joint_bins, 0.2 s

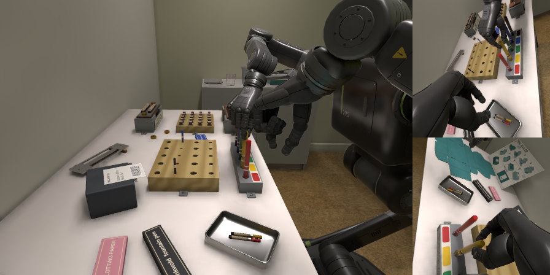R joints 122 34 -105 124 79 -46 43, 411 6 147, 2 3 -100, 57 82 3, 3, tips 16 33 124, 16 57 126, 7 45 63, -10 43 56, -22 42 51. L joints 82 74 -42 125 106 -80 -2, 388 244 222, 0 0 -100, -58 81 0, 6, tips 15 -32 124, 16 -62 125, 6 -44 74, -10 -40 66, -21 -39 59. Torso joints 180. Base. Camera 522 641 402, 1 -92 -39, -100 -1 1

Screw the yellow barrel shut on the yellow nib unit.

127 128 128 129 126 128 129 0 128 128 128 128 128 128 128 128 128 128 128 128 128 128 128 128 128 128 128 128 128 128 15 128 128 128 128 128 128 128 128 128 128 128 128 128 128 128 128 128 128 128
